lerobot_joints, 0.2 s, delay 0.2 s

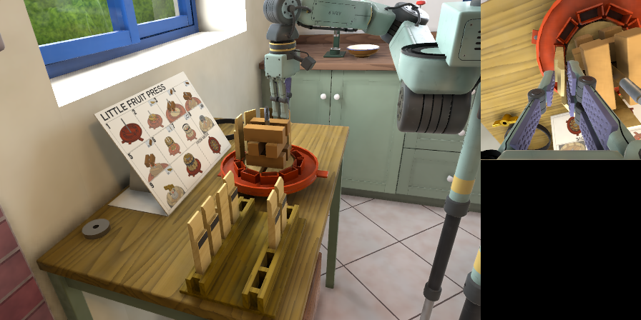R joints 87 105 -66 126 -64 99 -117, 550 -116 958, 0 0 -100, 30 95 0, 15. Torso joints 607. Base. Camera 329 721 1259, 35 -82 -46, -93 -36 -7
{"j1.pos": 86.8, "j2.pos": 104.6, "j3.pos": -66.2, "j4.pos": 126.5, "j5.pos": -64.0, "j6.pos": 99.4, "j7.pos": -117.4, "grip.pos": 13, "t1.pos": 606.8, "forward.pos": 0.0, "left.pos": 0.0, "turn_left.pos": 0.0}

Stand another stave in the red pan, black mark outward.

{"j1.pos": 86.3, "j2.pos": 106.3, "j3.pos": -63.8, "j4.pos": 124.5, "j5.pos": -61.5, "j6.pos": 100.9, "j7.pos": -116.6, "grip.pos": 13, "t1.pos": 606.8, "forward.pos": 0.0, "left.pos": 0.0, "turn_left.pos": 0.0}
